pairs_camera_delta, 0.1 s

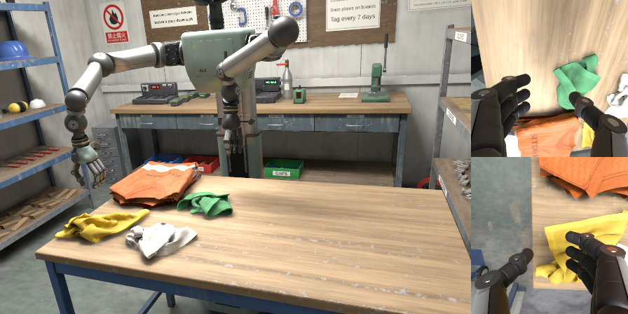R -554 96 1383, 9 94 33, 98 -1 -22, 46, tips 0 -33 145, 23 31 147, 0 31 147, -23 31 147. L -15 -28 1459, 2 99 17, -31 17 -94, 56, tips 0 38 145, 23 -35 147, 0 -36 147, -23 -36 147. Base. Camera 1449, -8 -94 -33

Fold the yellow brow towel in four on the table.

R: position x=+0 y=+3 z=+0 rotation rx=+0.1 ry=+1.2 rz=+0.4 grip=-1 thumb thumb_x=+0 thumb_y=+0 thumb_z=+0 index index_x=+0 index_y=+0 index_z=+0 middle middle_x=+0 middle_y=+0 middle_z=+0 ring ring_x=+0 ring_y=+0 ring_z=+0 | L: position x=+0 y=+0 z=+0 grip=+1 thumb thumb_x=+0 thumb_y=+0 thumb_z=+0 index index_x=+0 index_y=+0 index_z=+0 middle middle_x=+0 middle_y=+0 middle_z=+0 ring ring_x=+0 ring_y=+0 ring_z=+0 | base forward=+0 left=+0 turn_left=+0.0
